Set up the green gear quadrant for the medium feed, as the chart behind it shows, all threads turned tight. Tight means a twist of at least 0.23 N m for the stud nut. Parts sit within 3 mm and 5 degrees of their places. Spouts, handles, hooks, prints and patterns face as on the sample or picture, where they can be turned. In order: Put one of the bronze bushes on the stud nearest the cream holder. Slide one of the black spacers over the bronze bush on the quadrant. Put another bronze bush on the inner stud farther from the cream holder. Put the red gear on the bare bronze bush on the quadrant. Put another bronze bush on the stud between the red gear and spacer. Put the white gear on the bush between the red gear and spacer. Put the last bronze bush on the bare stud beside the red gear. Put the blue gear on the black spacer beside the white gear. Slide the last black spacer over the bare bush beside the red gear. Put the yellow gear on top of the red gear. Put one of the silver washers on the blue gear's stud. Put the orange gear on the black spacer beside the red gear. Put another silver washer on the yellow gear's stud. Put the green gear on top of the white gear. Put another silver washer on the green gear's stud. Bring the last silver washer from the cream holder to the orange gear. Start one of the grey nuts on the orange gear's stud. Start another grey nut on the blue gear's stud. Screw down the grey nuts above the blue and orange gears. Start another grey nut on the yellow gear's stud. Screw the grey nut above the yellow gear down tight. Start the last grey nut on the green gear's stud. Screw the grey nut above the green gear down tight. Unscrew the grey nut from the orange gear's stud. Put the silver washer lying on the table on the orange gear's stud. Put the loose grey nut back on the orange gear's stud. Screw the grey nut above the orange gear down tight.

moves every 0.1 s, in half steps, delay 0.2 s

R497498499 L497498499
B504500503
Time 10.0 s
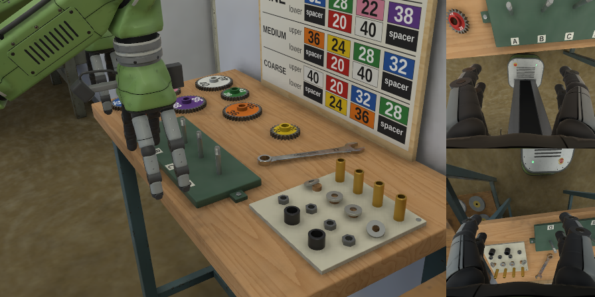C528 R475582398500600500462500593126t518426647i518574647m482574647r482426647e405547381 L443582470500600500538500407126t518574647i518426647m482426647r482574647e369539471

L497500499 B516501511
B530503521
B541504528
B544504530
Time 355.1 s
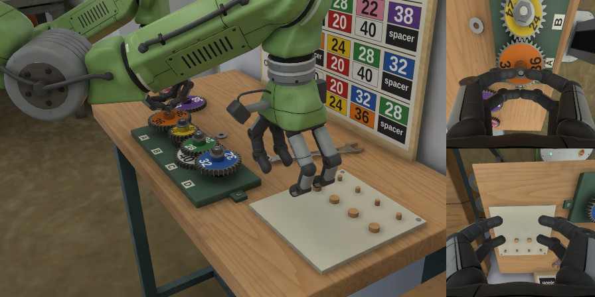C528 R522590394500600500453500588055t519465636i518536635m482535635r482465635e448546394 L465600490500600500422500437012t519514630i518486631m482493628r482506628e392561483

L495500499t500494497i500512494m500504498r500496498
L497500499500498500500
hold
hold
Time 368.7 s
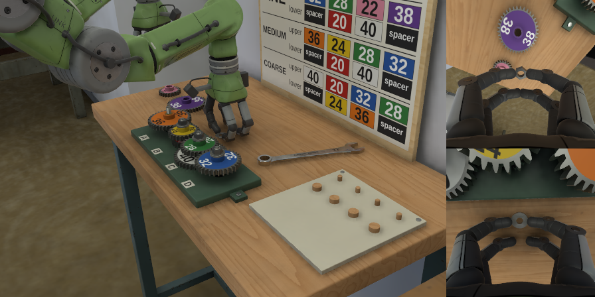C528 R500616485500600500453500588022t519480631i518518631m482514631r482486630e450551426 L458589538500600500440500420013t519515630i518485630m482494630r482506629e398553497

Rm500495500r500505500
Rm500495500r500505500 Lt500497499i500507496
Rm500495500r500505500
Rt500504499i500498499m500499499r500501499
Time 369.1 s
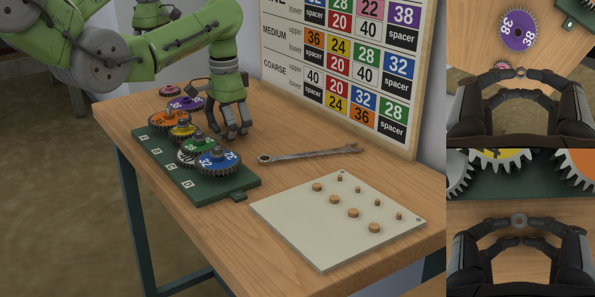C528 R500616485500600500453500588023t519479630i518518631m482509630r482492630e449551426 L458589538500600500440500420013t519515630i518485630m482494630r482506629e398553497

Rt500507499i500494498m500496498r500504498
Ri500493498m500495497r500505497
Ri500493498
hold
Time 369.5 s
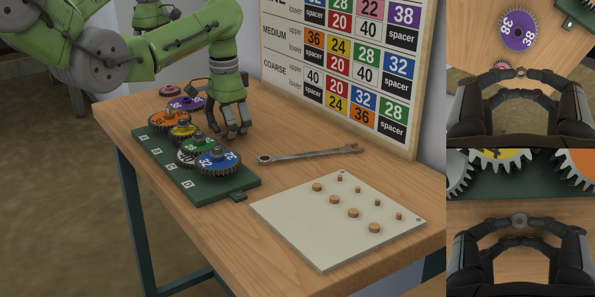C528 R500616485500600500453500588020t519481630i518518630m482507630r482494630e449551426 L458589538500600500440500420013t519515631i518486630m482494630r482506629e398553497

hold
R499496498
R496484498
R484458500
R464434503
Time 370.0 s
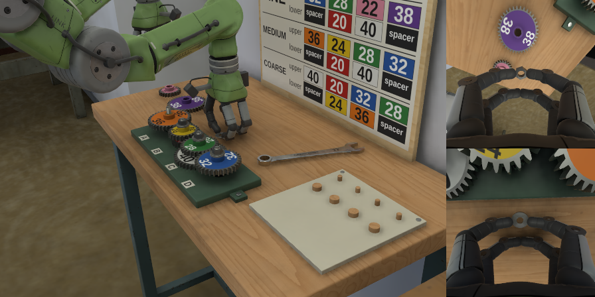C528 R500616485500600500453500588020t519482631i518517631m482506630r482494630e449551426 L458589538500600500440500420013t519515631i518486630m482494630r482506629e398553497

R433418505
R406416510
R395430512
R401452510
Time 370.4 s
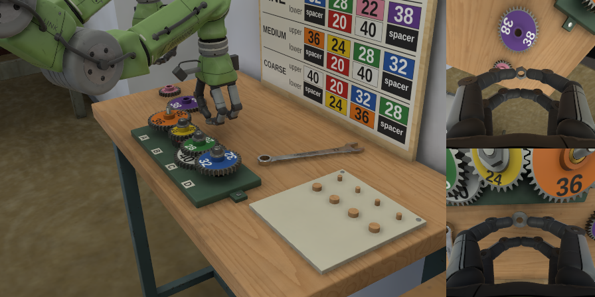C528 R491603486501600501453500588020t519481631i518517631m482506630r482494630e443551424 L458589538500600500440500420013t519515631i518486630m482494630r482506629e398553497

R430478507
R461498505
R485510502
R495510499
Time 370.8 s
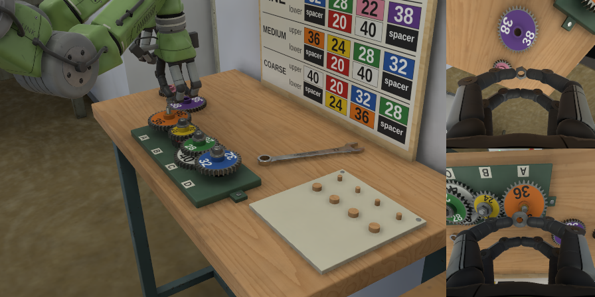C528 R473594488501600501453500588020t519481631i518517631m482506630r482494630e437551422 L457589538500600500440500420013t519515631i518486630m482494630r482506629e398553497

R499508498
Lt500496498i500506497
R499502498
hold
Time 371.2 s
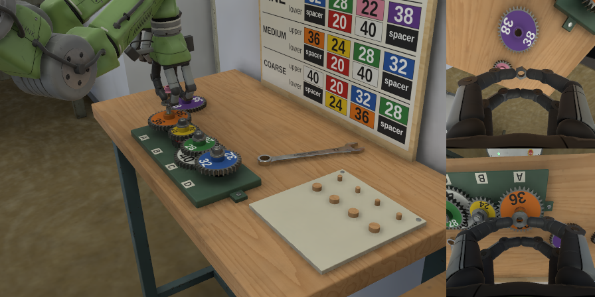C528 R473597489500600500453500588020t519481631i518517631m482506630r482494630e437552422 L458589538500600500440500420013t519515631i518486630m482494630r482506629e398553497

hold
hold
R499500498497500499500
R497502499496500500500
R497504499
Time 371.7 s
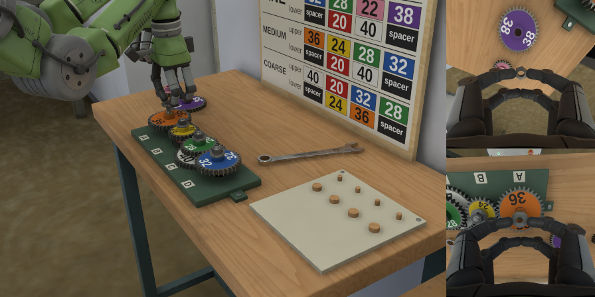C528 R473597489500600500453500588020t519481631i518517631m482506630r482494630e437552422 L458589538500600500440500420013t519515631i518486630m482494630r482506629e398553497

R498506497t500505497
R498506497
R501506497
R499504498
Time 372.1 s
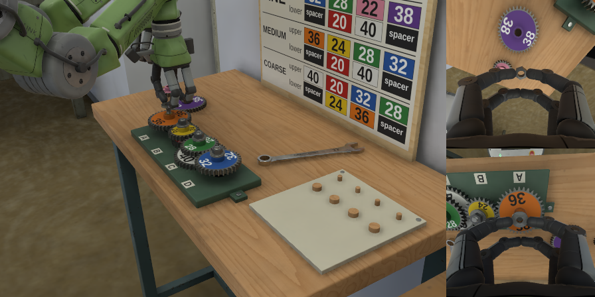C528 R472598489500600498453502588020t519482631i518517631m482506630r482494630e437552423 L458589538500600500440500420013t519515631i518486630m482494630r482506629e398553497

hold
hold
hold
R499504498
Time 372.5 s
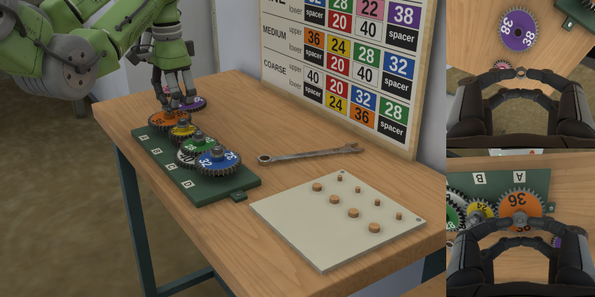C528 R472599489500600498453502588020t519482631i518517631m482506630r482494630e437552423 L458589538500600500440500420013t519515631i518486630m482494630r482506629e398553497

R498508497
R498510497
R499510498
R499506498
hold
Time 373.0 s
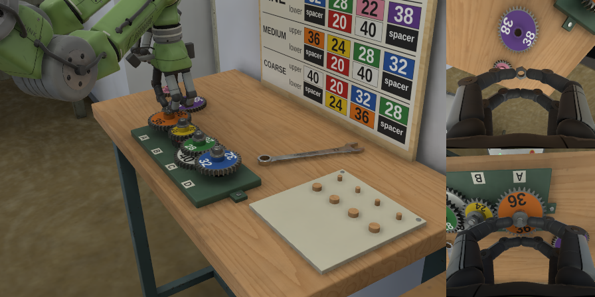C528 R472601489500600498453502588020t519482631i518517631m482506630r482494630e437553423 L458589538500600500440500420013t519515631i518486630m482494630r482506629e398553497

hold
Rt500502499i500497499m500498499r500502499
Rt499500500i500499500m500499500r500501500
Rt500499500i500501500m500501500r500499500
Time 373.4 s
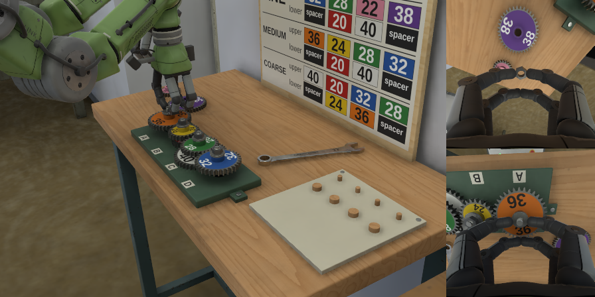C528 R472601489500600498453502588020t519482631i518517631m482506630r482494630e437553423 L458589538500600500440500420013t519515631i518486630m482494630r482506629e398553497

Rt500498500i500502500m500502500r500498500
Rt500497500i500503500m500503500r500497500
Rt500494500i500508500m500513500r500487500 Li500505498
Rt500490501i500511499m500517500r500482500
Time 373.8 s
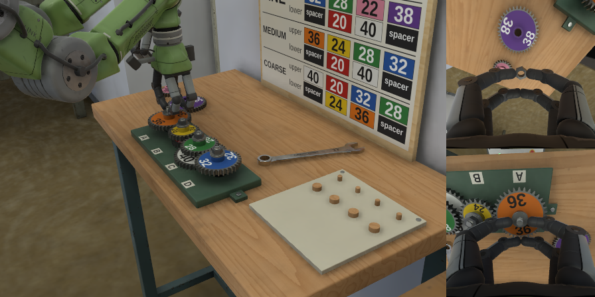C528 R472601489500600498453502588023t519480631i518519632m482508630r482492630e437553423 L458589538500600500440500420013t519515631i518486630m482494630r482506629e398553497

Rt500494501i500508499m500515500
R499492498t500498500i500503499
R499484498i500499500m500504500
R499480498
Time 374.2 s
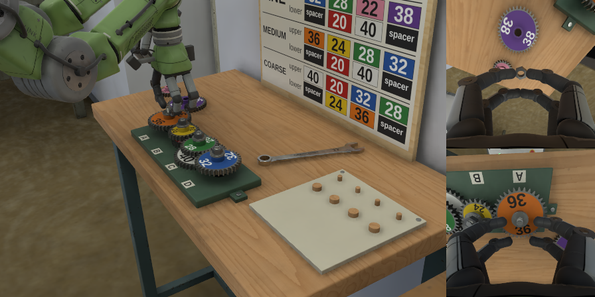C528 R472601489500600498453502588040t519472632i518528631m482524630r482476630e437553423 L458589538500600500440500420013t519515631i518485630m482494630r482506629e398553497

R499480498t500501499
hold
R498494497
hold
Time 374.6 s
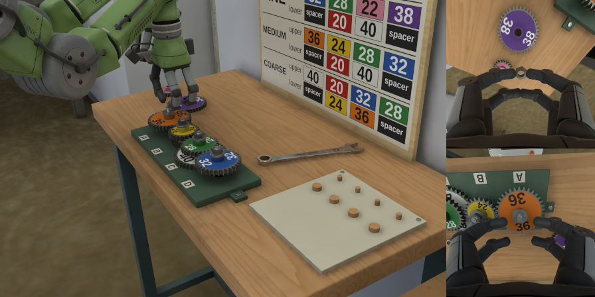C528 R472597489500600498453501588037t519474630i518526631m482526631r482474630e437552423 L458589538500600500440500420013t519515631i518485630m482494630r482506629e398553497

hold
R502498492t500497500i500503500m500503500r500497500 L499498491
R509494483t500492502i500508503m500509503r500491503 L501496483
R521486457t500492504i500509505m500509505r500491505 L504494460500502500500
R534480433i500507504 L509494437
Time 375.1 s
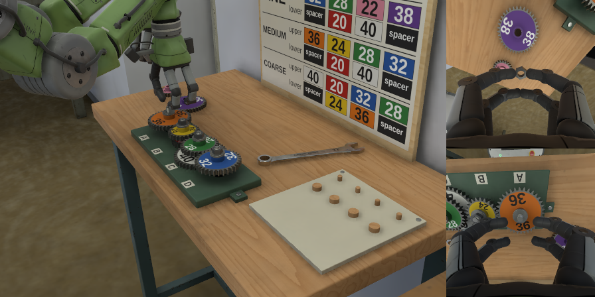C528 R473597488500600498453502588039t519473630i518527631m482527631r482473630e437552422 L458589537500600500440500420013t519515631i518485630m482494630r482506629e397553496

R549476403 L512496411500504500500
R559474385 L515496393500504500500
R564474378500500500500 L518500382500504500500
R565474375 L519506379498504501500
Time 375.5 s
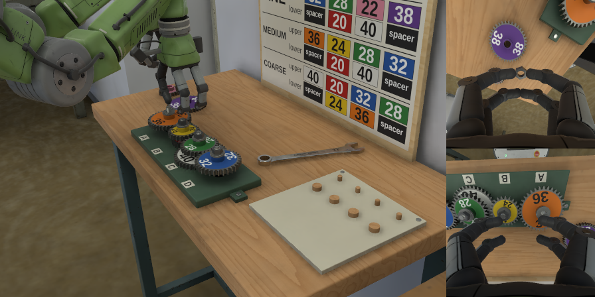C528 R481593473500600499453501588054t519466634i518535635m482535635r482465635e436552412 L460589524500600500439501421013t519515631i518485630m482494630r482506629e395554490

R568480376t500499501 L517514388498504501500
R568488376499500498500 L515518400497504499500
R566494377 L512522423
R565498375 L507524445497502499500
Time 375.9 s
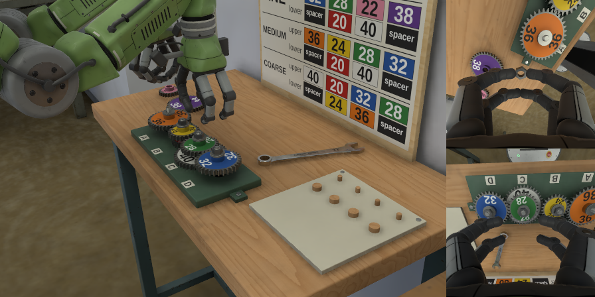C528 R494589448500600500453500588054t519465635i518535635m482535635r482465635e435550403 L463590500500600501437500423013t519515631i518485630m482494630r482506629e393556485

R565500375 L504524467
R567502374 L501520483
R566502377 L499514494
R564502380499500498500 L499508498
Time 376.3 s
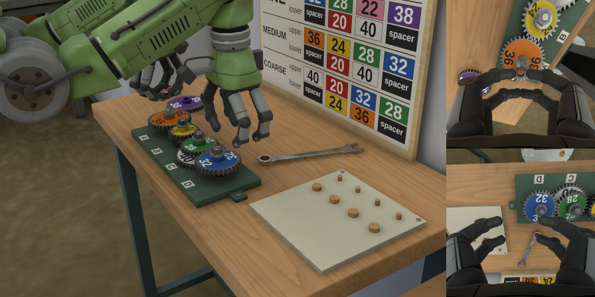C528 R507588422500600500453500588055t519465635i518535635m482535635r482465635e438548399 L465595490500600500436500423013t519515631i518485630m482494630r482506629e393559483

R556502394 L498504501
R545502415 L498502501
R528500446 L497502499
R514498473
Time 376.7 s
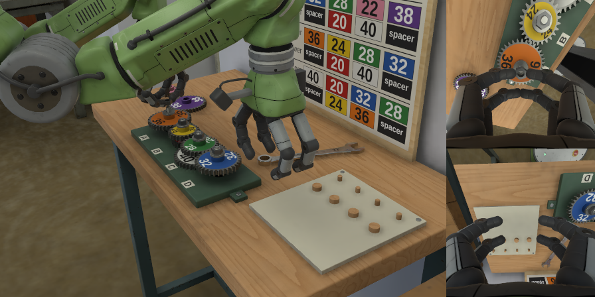C528 R519589399500600501453499588055t519465635i518535635m482535635r482465635e446547395 L465597489500600500436500423013t519515631i518485630m482494630r482506629e392560483

R504498491e503482498 Le490478499
L497500502
R497498502500500500500
hold
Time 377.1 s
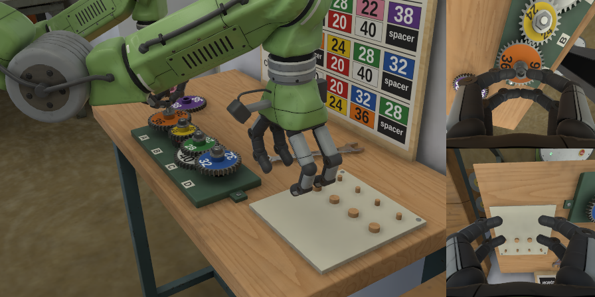C528 R523589394500600500453500588055t519465635i518535635m482535635r482465635e447544394 L465598489500600500436500423013t519515631i518485630m482494630r482506629e392560483

hold
hold
hold
R497498502 L497498502
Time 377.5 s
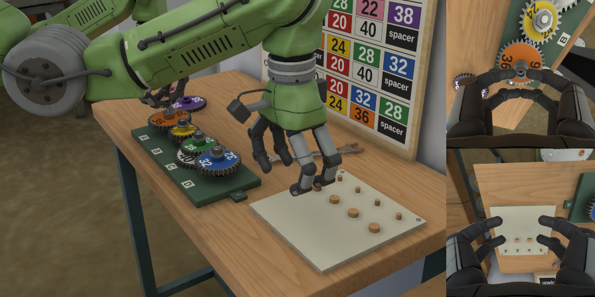C528 R523589394500600500453500588055t519465635i518535635m482535635r482465635e447544394 L465598489500600500436500423013t519515631i518485630m482494630r482506629e392560483

hold
R497498502 L497500502
hold
hold
L498498501
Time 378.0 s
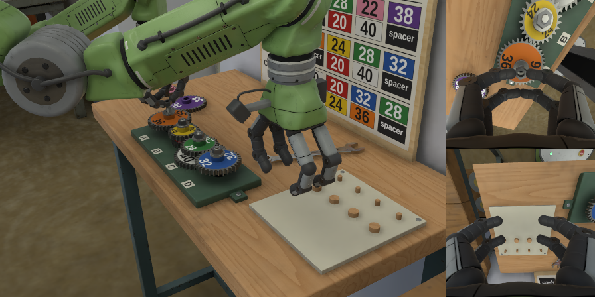C528 R522589394500600500453500588055t519465635i518535635m482535635r482465635e447544394 L465598489500600500436500423013t519515631i518485630m482494630r482506629e392560483

hold
L498500501
L497504499
L497504499
L497506499
L498506501502500499500
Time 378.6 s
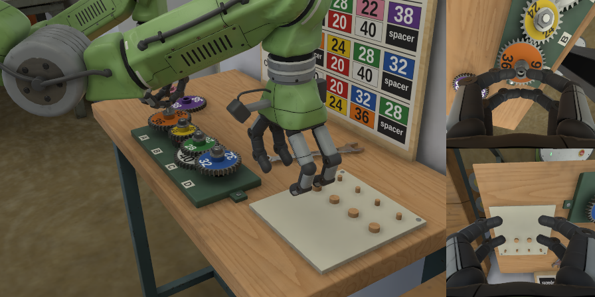C528 R522589394500600500453500588055t519465635i518535635m482535635r482465635e447544394 L465598489500600500436500423013t519515631i518485630m482494630r482506629e392560483

L498506501
L498506501
L498506501500502500500
L498502501500506500500
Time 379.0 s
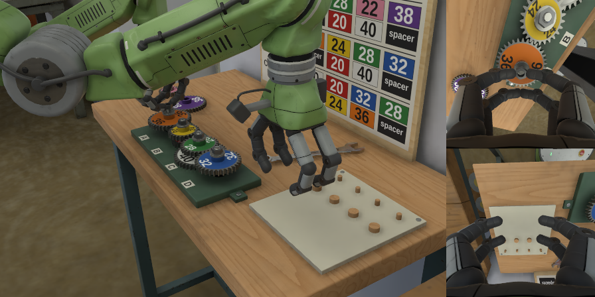C528 R522589394500600500453500588055t519465635i518535635m482535635r482465635e447544394 L465600489500600500436500423013t519515631i518486630m482494630r482506629e392561483

L499502503500518500500
L501502506500536500500
L505500509500564500500
L510500508500592500500
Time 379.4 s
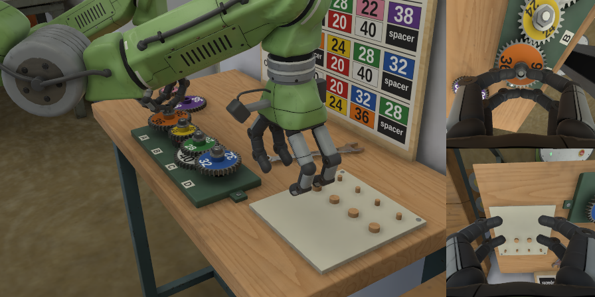C528 R522589394500600500453500588055t519465635i518535635m482535635r482465635e447544394 L465600490500600500429500429013t519515630i518486630m482494630r482506629e392560483

L513500506500610500500
L515500505500618500500
L516500500500620500500
L515500498500618500500
